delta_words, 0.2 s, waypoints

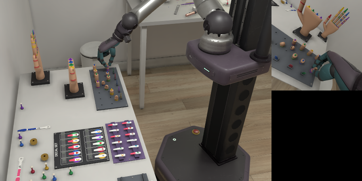R -128 822 1363, 0 100 0, -98 0 -18, 4, tips 14 37 125, 24 56 125, 6 56 125, -10 41 57, -22 41 52. Base. Camera 1629, 1 58 81, 100 -1 0

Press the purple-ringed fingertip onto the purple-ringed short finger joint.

R right 2 down 14 tipaway 0 close 4t503525490i497489496m500491496r499501500l500500500 B500500500
